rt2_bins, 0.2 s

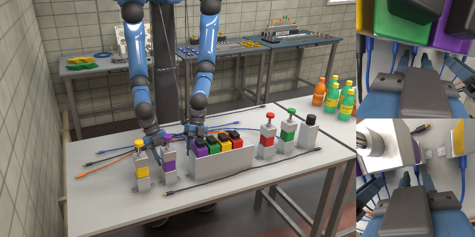R 645 -257 929, 42 21 -88, -2 -97 -24, 34. L 643 -122 928, 42 -27 -86, 1 -95 31, 34. Base. Camera 1565 -521 1629, -83 30 -47, 35 94 -2

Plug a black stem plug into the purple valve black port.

0 115 121 154 123 133 104 164 116 135 145 131 127 145 162 128 128 128
